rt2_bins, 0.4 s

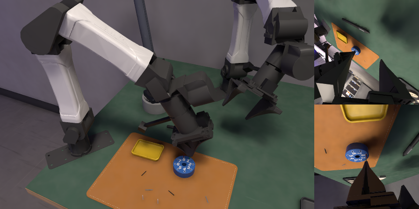R 277 -54 46, 33 36 -87, -74 67 -1, 1. L 262 115 119, -1 -59 -81, 65 61 -45, 75. Camera 620 -337 567, -69 38 -62, 50 87 -2

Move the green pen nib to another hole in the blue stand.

0 129 130 128 130 126 128 255 128 128 128 128 128 128 1
